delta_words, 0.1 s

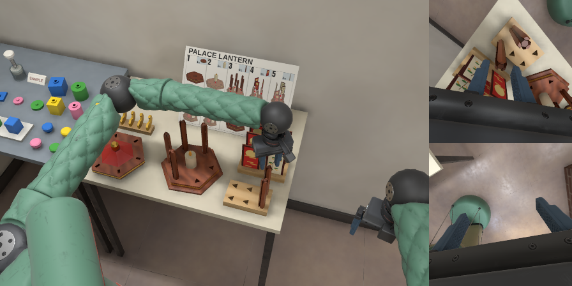R 363 896 434, 0 100 0, 87 0 -50, 110. L 150 1041 763, 0 100 0, -98 0 -21, 36. Base. Camera 1236, -1 78 63, 100 2 0

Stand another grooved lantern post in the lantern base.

R right 0 L left 1 down 41 away 1 tipaway 0
